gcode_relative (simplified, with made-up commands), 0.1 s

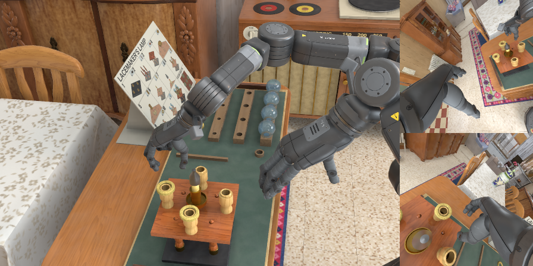R 630 -64 216, 0 0 -100, 99 -12 0, 50, tips 15 14 125, 24 79 125, 7 79 125, -10 40 66, -21 40 60. L 380 246 432, 0 0 -100, -100 0 0, 96, tips 15 12 123, 21 -106 124, 4 -106 125, -13 -107 122, -28 -104 102. Base. Camera 545 818 994, 0 -79 -61, -100 4 -6

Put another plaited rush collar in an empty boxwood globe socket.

T1 G91 G1 X-4.4 Y-22.8 Z-7.9 A-0.3 B0.2 C-2.4 S50.3
